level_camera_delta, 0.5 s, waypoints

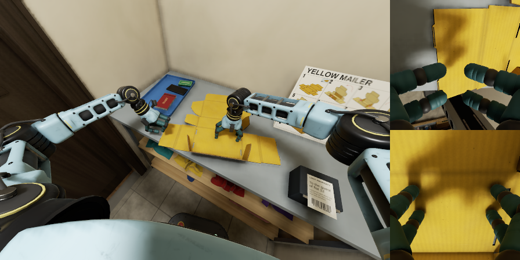R 160 522 379, 0 100 0, 98 0 -18, 86, tips 18 -51 132, 19 51 131, -19 51 131, -19 -50 132. L -154 503 395, 45 89 -8, 87 -46 -16, 17, tips 19 17 109, 19 -16 109, -19 -17 109, -19 17 109. Base. Head 14 52. Camera 1359, 0 79 62, 100 0 0

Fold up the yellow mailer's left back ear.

R500508499499500500502t500499500i500500500m500501500r500499500 L555456546499500491501t500500500i500499500m500500500r500500500 B500500500
